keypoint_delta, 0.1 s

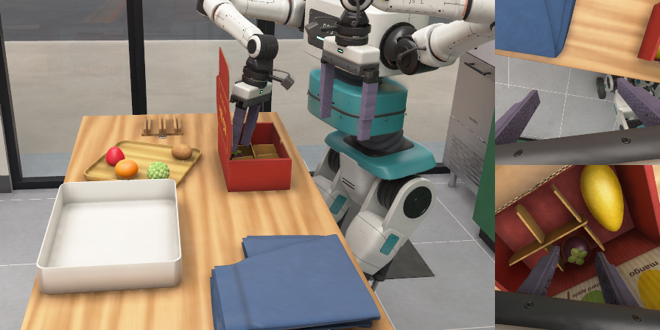R -5 616 1491, -20 98 -2, -48 -12 -87, 58. L 209 443 1198, 0 100 0, -44 0 90, 128. Base. Camera 691, 1 41 91, 100 -3 0

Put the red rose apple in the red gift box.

R512455508501501497499499499 L500500500
